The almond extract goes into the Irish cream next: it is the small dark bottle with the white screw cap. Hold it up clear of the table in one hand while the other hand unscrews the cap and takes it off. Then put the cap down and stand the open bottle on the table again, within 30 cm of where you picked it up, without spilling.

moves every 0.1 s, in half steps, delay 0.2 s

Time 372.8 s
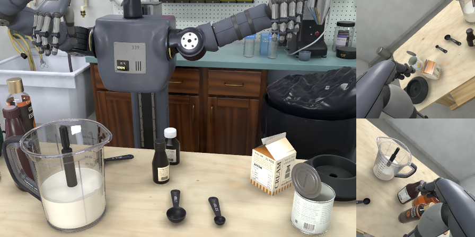C524 R425549480500600500480500402096t515488623i521606624m504606625r487607622l472604602e363532537 L562543485500600500520500598096t515512623i521394624m504394625r487393622l472396602e588540571

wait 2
Ri501500500r500489501l500498501
Ri502500500m501500500r500458494l502476507
Rm502500500r502436467l506446496
Rm502500500r503448447l507438468
Ri501500500r502475456l504461454
R500500500l502488462
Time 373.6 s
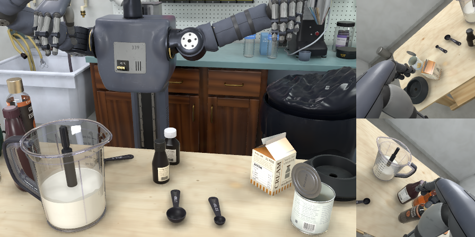C524 R425549480500600500480500402096t515488623i523605624m505606625r488551604l476564606e363532537 L562543485500600500520500598096t515512623i521394624m504394625r487393622l472396602e588540571

hold
Rt500501500i500499500m500499500r500501495l501500494 Lt500499500i500501500m500501500r500501500
R502500499500504500500t500509501i500488501m500491500 L491510497502500506500t500491501i500509501m500509500r500509500l500507504
R504500499500510500500t500511501i500485501m500488500e509486503 L477524488502500514500t500489501i500513501m500512500r500512500l500509505
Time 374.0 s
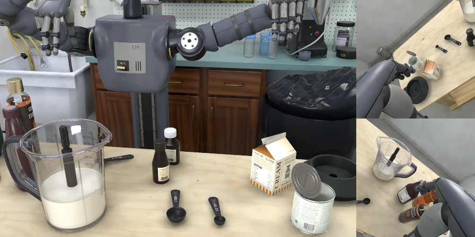C524 R425549480500600500480500402096t515488623i524605624m506606625r490539571l479539561e363532537 L562543485500600500520500598096t515512623i521394624m504394625r487393622l472396602e588540570

R507500496500516500500t500515501i500487500m500488500e515474508 L467542481505500523500t500485501i500514501m500512500r500512500l501509504
R511500494500520500500t500513500i500489500m500488500e522466510 L459554475505500530500t500487500i500512500m500512500r500512500l501510504
R513500494500522500500t500513500i500489500m500488500e526464511 L452562473506500534500t500495500i500501500m500503500r500507500
R513500494500524500500t500507500i500494500m500488500e530464509 L449564472507500536500t500487500i500507500m500504500r500508500l500507502
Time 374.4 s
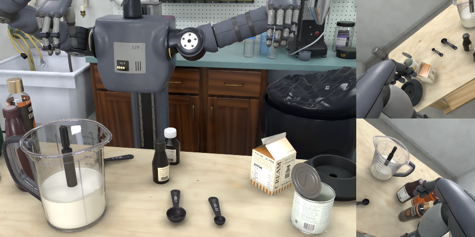C524 R426549480500600500471500404075t515501624i524590625m506594625r490540567l479539560e366528538 L556550482488599503520500598076t515499624i521409626m504406625r488406622l472405607e590547567

R513500494500526500500t500506500i500496500m500495500e535464510 L449566470507500536500t500496500i500504500m500504500r500503500e508576466
R513500494500528500500t500501500i500499500m501500500e538464509 L449566470507500536500i500504500r500504500e506558479
R513500494500526500500t501512499i500493500m500496499r500500498l500501499e538466509 L449566472507500536500t500501500m500501500e503528497
R511500494500524500500t500502500i500499500m500498500r500500499l500501500e535474506 L447564473507500536500t501485498i500508499m500503499
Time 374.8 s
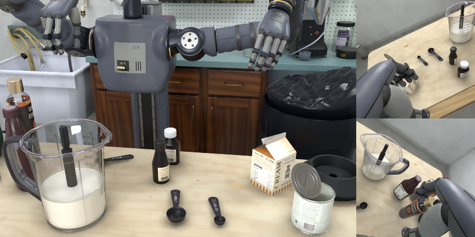C524 R428549478500600500454500411055t515511624i523581625m506582625r490540567l479539560e373520540 L545564476463592508520500598059t515488624i521416626m504413625r488414622l473413609e592561561

R509500495498520501500t500511499i500494499m500493499r500500498l500500499 L447566473507500536500t499500500i500500499m500501500
R507502496498516501500t499496500i500503500m500500501r500500501l500500501 L447566471507500536500t500503500i500499500m500502500
R505502496500512500500m500501500 L449568470507498536500
Rr500500501 L449568472507498536500m500501500
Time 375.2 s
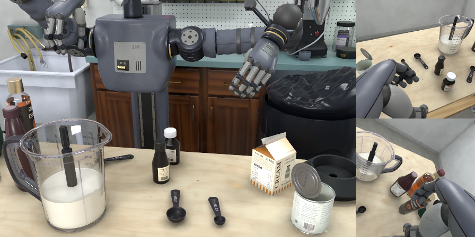C524 R431549477500600500440500420043t515519624i524577625m506578625r490540565l479539559e379517540 L533577470440579513521500598051t515483624i521419625m504415625r488416622l473413609e592564560

Ri500501500 L447568473507500536500
R499498503 L445566473507500536500t500501500
L447568471507498536500
L447568471507498536500
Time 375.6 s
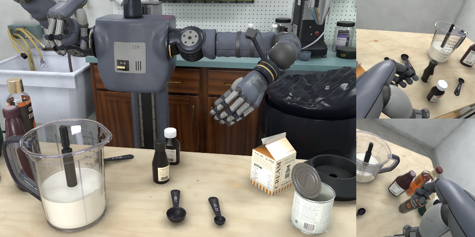C524 R431549477500600500437500422051t514514624i524580625m506580625r490540566l478539560e380516540 L520591464421559517521500598058t515490624i521416625m504416625r488416622l473413609e590572554

L453560477505500530500
L463546482503500524500
L478528490502498514500
L491510497
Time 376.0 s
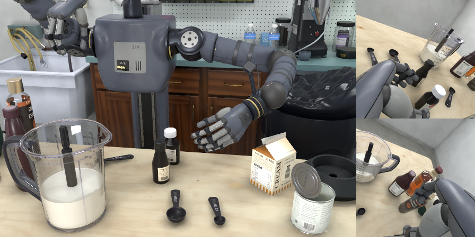C524 R431549477500600500437500422051t514514624i524580625m506580625r490540566l478539560e380516540 L509604459410538519521500598059t515490624i521416625m504416625r488416622l473413609e586586547

L498500501500500500500
hold
hold
L486506502
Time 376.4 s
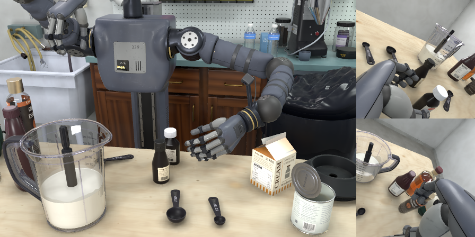C524 R431549477500600500437500422051t514514624i524580625m506580625r490540566l478539560e380516540 L507606458408534519520500598059t515490624i521416625m504416625r488416622l473413609e586588547

L464518507
L449526510
L443530512t500499500i500501500m500501500r500501500
L451526509t500495500i500505500m500505500r500505500l500504500
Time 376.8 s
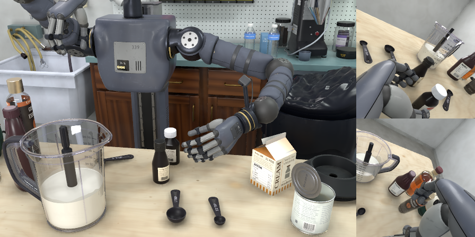C524 R431549477500600500437500422051t514514624i524580625m506580625r490540566l478539560e380516540 L503608459408534519520500598059t515490624i521416625m504416625r488416622l473413609e585590546

L463520508
L478510505t500495500i500505500m500505500r500505500l500504500
L492504502t500499500i500501500m500501500r500503500l500504500
Lt501487498i500507499m500503499
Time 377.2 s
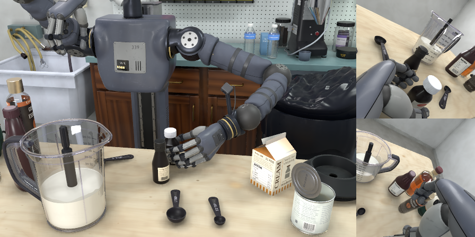C524 R431549477500600500437500422051t514514624i524580625m506580625r490540566l478539560e380516540 L493613460408534519520500598050t515486624i521420625m504420625r488420622l473417610e583594544

L500500500t500497500i500503500m500503500r500502500
Lt500496500i500505500m500505500r500505500l500503500
Lt499504501i500504501r500505500l500503500
Li500505500m500504500r500505500l500504500
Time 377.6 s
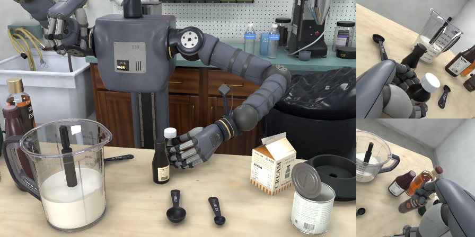C524 R431549477500600500437500422051t514514624i524580625m506580625r490540566l478539560e380516540 L493614461408534519520500598039t516479624i521425625m504424625r488423622l473421610e583594544

Li500505500m500504500r500505500l500504500
Li500506500m500504500r500505500l500504500
Li500506500m500504500r500505500l500504500
Li500506500m500504500r500505500l500504500
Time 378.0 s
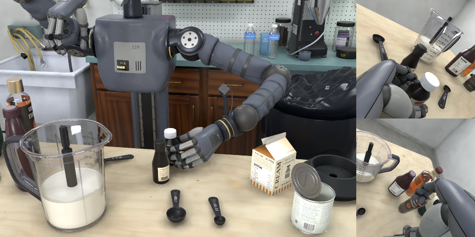C524 R431549477500600500437500422051t514514624i524580625m506580625r490540566l478539560e380516540 L493614461408534519520500598037t515482625i521431626m504429625r488430622l472426610e583594544

Li500506500m500504501r500505500l500504500
Li500501500m500504501r500505500l500505500
Lm500505500r500505500l500505500
Lm500506499r500500499l500506500
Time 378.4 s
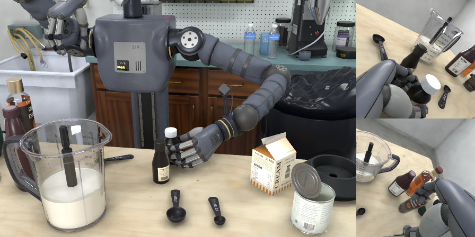C524 R431549477500600500437500422051t514514624i524580625m506580625r490540566l478539560e380516540 L493614461408534519520500598033t515484625i521437626m504433626r488435622l472430610e583594544

Lm500506500l500506500
Lt500490499i500505499m500501499r500502499l500506500
Lt502472494i499513496m500505497r500502500
Lt504458486i499521492m500510495r500503499
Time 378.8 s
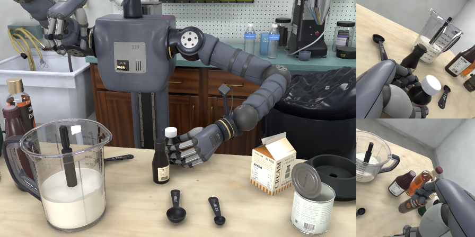C524 R431549477500600500437500422051t514514624i524580625m506580625r490540566l478539560e380516540 L493614461408534519520500598033t515485625i521436626m504438626r488436621l472438610e583594544

Lt504454481i499524490m500513494r501506498
Lt504454481i499526489m501515494l500501500
Ll500502500
hold
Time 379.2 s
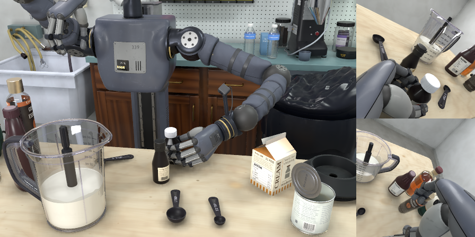C524 R431549477500600500437500422051t514514624i524580625m506580625r490540566l478539560e380516540 L493614461408534519520500598028t516480624i522437626m504437625r488437621l472441610e583594544

hold
R500502500 L500496500
R504508499500506500500 L504480499
R508514498500514500500e521492502 L508460499500498500500
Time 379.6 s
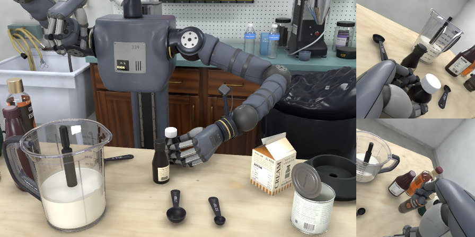C524 R431549477500600500437500422051t514514624i524580625m506580625r490540566l478539560e380517540 L493614461408534519520500598028t516480625i524438626m505437626r488437621l472442610e583594544

R509520495500520500500e531488505 L514434498500496500500
R511522494500524500500e535494497 L515412500500496500500
R513528494500528500500e536502489 L501400502500494500500
R512530492500528500500e539502490 L481408506500492500500
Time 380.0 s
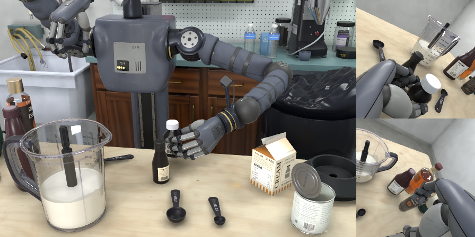C524 R433552476500600500429500430051t514514624i524580625m506580625r490540566l478539560e386515540 L495603460408534517518500598028t516480625i524438626m505437626r488437621l472442610e585587544

R508526493500524500500e533502492 L461440508500486500500
R507518496500520500500 L449472512500484500500
R508516498500516500500 L444488516501482502500
R509516495500516500500 L442494516501484502500
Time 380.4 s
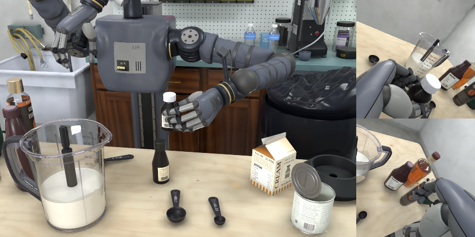C524 R435558474500600500417500444051t514514624i524580625m506580625r490540566l478539560e393516538 L490588461407535510511500599028t516480625i524438626m505437626r488437621l472442610e586581543

R507518496500516500500e518518484 L440500517500486500500
R507518496500516500500e515522481 L440508515500486500500
R507518496500516500500e515524481 L435510514500486500500
R511522494500522500500 L419512517500482500500e453576450
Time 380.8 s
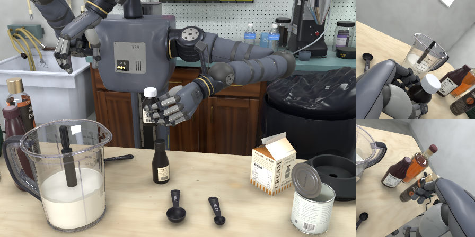C524 R437562474500600500411500455051t514514624i524580625m506580625r490540566l478539560e397519534 L477587464406535500500500600028t516480625i524438626m505437626r488437621l472443610e583583539

R513528494500526500500 L406514521500478500500e426602438
R512528492500526500500 L402514521499476503500e405604433
R510526493500526500500 L404512520498476501500
R509522495500522500500 L414510521500480500500
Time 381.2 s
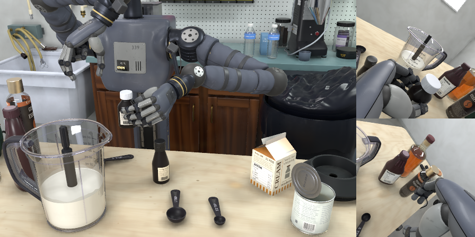C524 R440567472500600500404500470051t514514624i524580625m506580625r490540566l478539560e403524531 L460590468407535487486500599028t516480625i524438626m505437626r488437621l472443610e569601526

R508518498500516500500 L432506517500484500500
R506510498500510500500 L461504510
hold
hold
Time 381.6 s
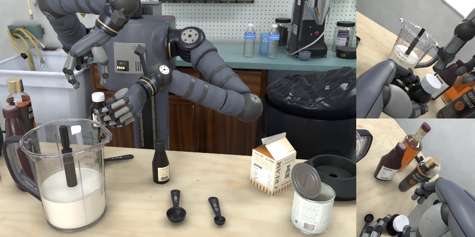C524 R441571471500600500401500485051t514514624i524580625m506580625r490540566l478539560e408528529 L443592471409534475473500596028t516480625i524438626m505437626r488437621l472443610e550613518

L503500501500500500500t504454481i496526488
hold
hold
hold
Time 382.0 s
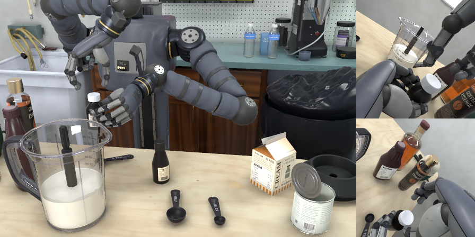C524 R442571471500600500401500486051t514514624i524580625m506580625r490540566l478539560e408528529 L443592471410534474473500596028t516480625i522438626m505437626r488437621l472443610e550613518

R499522503503500501500t501503500i500499500m500499500
R499544504503500503500t501511499i500495499m500495499r500500498l501500499
R499548503503500501500t500505500i500495500m500495500r500500499l501500500
R498538501t500503500i500495500m500496500e489522487
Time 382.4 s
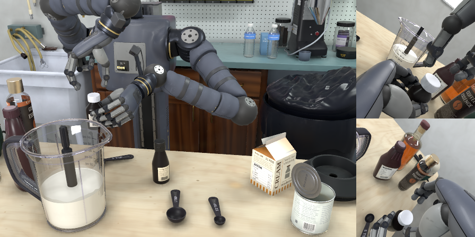C524 R441574471499600501401500485050t515515624i524580625m506580625r490540566l478539560e408530528 L443592471410534474473500596028t517480625i521437626m505437626r488438621l472443610e550613518

R499522503t500501500i500500501m500500501e493516490
Rt501518497i499492499m500493498r500500499l500500499e499504496
Rt503532491i499485497m500485496r500500497l500500497
R500498500t503531490i499484496m500485495
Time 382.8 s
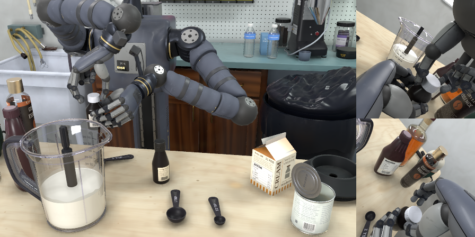C524 R441581472499600502401500485039t515521624i524575625m506576625r490540566l479539559e406532526 L443592471410534474473500596028t517480625i521437626m505437626r488438621l472443610e550613518

Rt503530487i499487496m499487495r500500497l501500497
Rt504533484i498485495m499486494r500500497l501501498
Rt504536483i498482494m499483494l501501498
Rt504536483i498480494m500481494r500500497l500500498 Lt501454481
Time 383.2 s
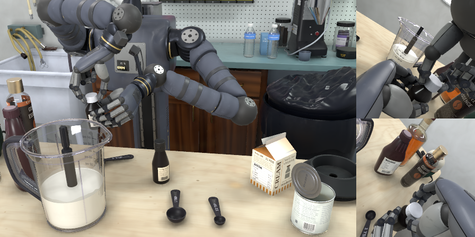C524 R442581472499600502401500485023t516530623i524568624m506569623r490540562l479540556e406532526 L442592471410534475473500596028t517480625i521437626m505438625r488438621l472443610e550613518

Rl500500498
Rt504537482r500501497l500500498
R497500499500498500500
R498500501500484500500t504538481r500501498l500501498e482504497
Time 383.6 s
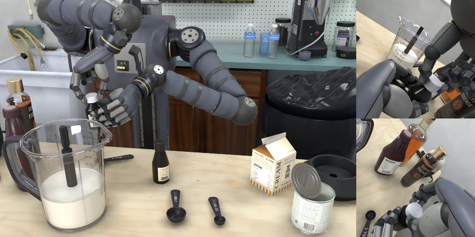C524 R442581472499600502401500485022t516530623i524567625m506567624r490540559l479540553e406532526 L442592471410535474473500596028t517480625i521437626m505438625r488438621l472443610e550613518

R498500501500470500500e467506496
R496500501500466500500
R496498499500466500500m500484493r499501499l500501499
R498498501500468500500
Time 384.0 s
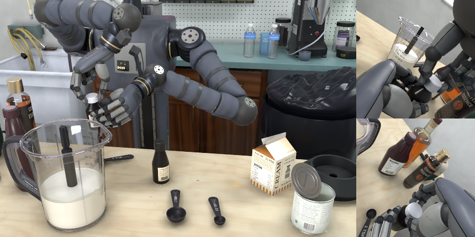C524 R442581472499600502404500472022t519530623i524567625m506567624r490541557l478541551e401533526 L443592471410535474473500596028t517480625i521437626m505438625r488439621l472443610e550613518

R498498501500470500500 Lt500454481
R497500499500472500500t497538481r500502499
R497500499499474498500
R498498501500476500500t494538481m500486494
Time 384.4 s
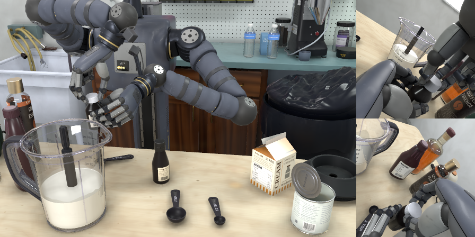C524 R442581472499600502413500451021t523530623i524567625m506566624r490542556l478542551e396531527 L443592471410534474472500596028t517480625i521437626m505438625r488439621l472443610e550613518

R498498501500480500500e483490507
R499498498500486500500t492537481
Rt491537481 Lt498454481i499526489
R497498499
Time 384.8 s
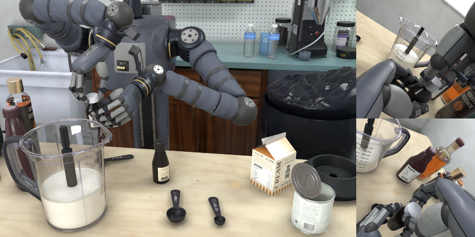C524 R441581472499600502421501439020t525531623i524567625m506565623r490543555l478542551e393530528 L443592471410535474472500596027t518481625i521438626m505439625r488439620l472443610e550613518

Rt489537482
hold
R497500499500490500500
R497500499500482500500t488537481
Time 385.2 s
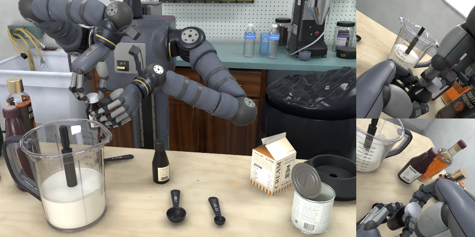C524 R441581472499600502421501438020t524531623i524567625m505565623r490543555l478542551e393530528 L443592471410535473472500596028t517481625i522438626m505439625r488440620l472443610e550613518

R497500499500478500500
R497498499500478500500t486537481
R497498499500478500500
R497498499499480498500 Lt497453480m500512495
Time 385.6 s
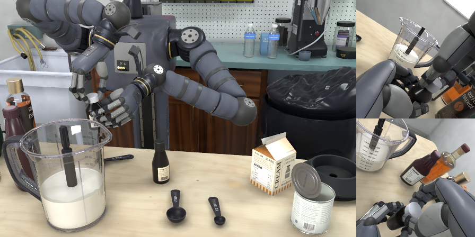C524 R441581472499600503428501431020t524531623i524568625m505565623r490543555l478542551e389530528 L443592471410535473471500596028t518481625i522438626m505439625r488440620l472443610e550613517

R497500499498486501500
R497500499498492501500
hold
hold
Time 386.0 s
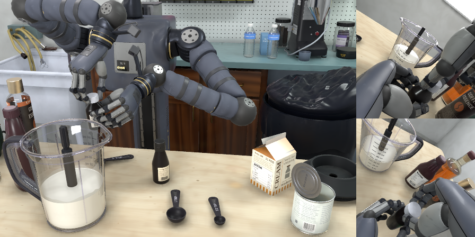C524 R441581472499600502435501424020t524531623i523568625m505564623r490543555l478542551e387530529 L443592471410535473471500596027t517481625i522438626m504439625r488440620l472443610e550613517

R497498499500488500500
R497498499500480500500
R497500499500476500500 Lt496453480r500502500
R497500499500476500500
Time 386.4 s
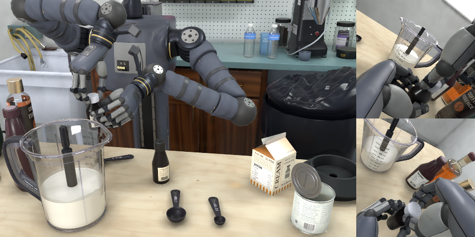C524 R442581472499600502438501421020t524531623i523568625m505564623r490543555l478542551e385530529 L443592471410535473471500596027t518481625i522438626m504439624r488441620l472443610e550613517

R497500499500476500500
R497498499500478500500
R497498499500484500500
hold
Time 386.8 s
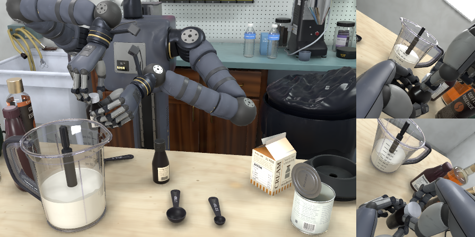C524 R441581472499600502450502413020t524531623i523568625m505564623r490543555l478542551e381530530 L443592471410535473471500596027t517481625i522438626m504439624r488441621l472443610e549613517

Lt495453480m501511497r500503499
hold
R497500499498494501500
R497500499500488500500
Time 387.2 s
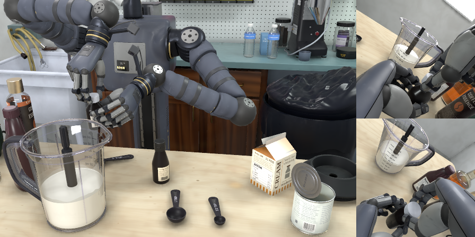C524 R441581472499600502453502412020t524531623i523568625m505564623r490543555l478542551e381530530 L443592471410535473471500596027t517481625i522438626m504439624r488441620l472443610e549613517

R497498497500480500500
R497498497500476500500
R496500499500474500500
R497500499500474500500
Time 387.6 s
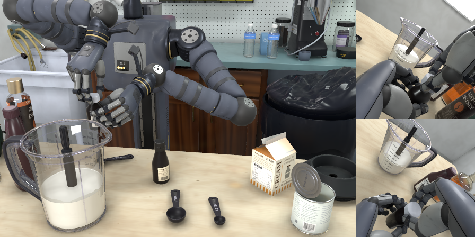C524 R441581472499600502461502408020t524531623i523568625m505564624r490543555l478542551e378531530 L443592471410535473471500596027t517481625i522438626m505438625r488441620l472443610e549613517

R495498497500476500500t492537481i498482494m501484493
R495498497t501536483i497486495m500480491 Lt498454481i497527488m500513495r501505498
Rt507534485i497489497 Ll501501499
Rt511534485i497491497
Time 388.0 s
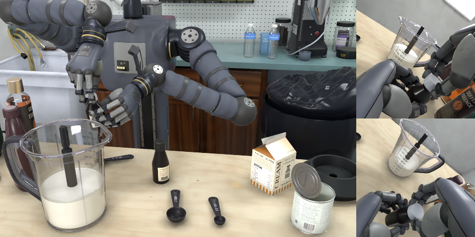C524 R442581472500600502476502403019t502532621i525562623m507570625r490543555l478542551e374533531 L442592471410535474472500596028t514480625i523438626m505438626r488438621l472442610e550613517

Rt514534485
R500500500500500500500t515535485i497491497
Rt516536484
hold
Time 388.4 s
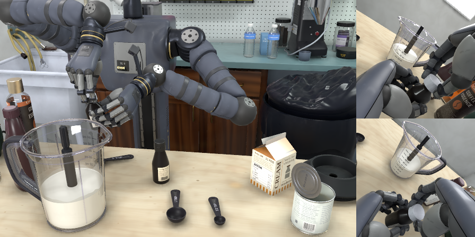C524 R442581472500600502477502403019t501531621i525561623m509569624r490543555l478542551e374533531 L442592471410535475473499596028t514480625i522438626m504438626r488439621l473443609e550612517

Rt517537483i497489496
R500500500500500500500t518537483m497480491 Lt500454480i498527487r501504499l499501500
hold
Rt517538481
